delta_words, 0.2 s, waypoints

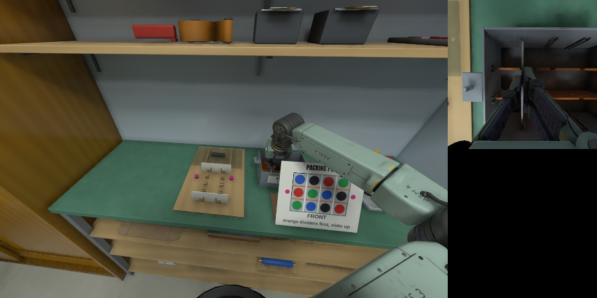R 204 461 504, 4 94 34, 99 0 -11, 2. Base. Camera 526, 0 60 80, 100 0 0

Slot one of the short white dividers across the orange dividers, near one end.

R down 1 open 15 B500500500
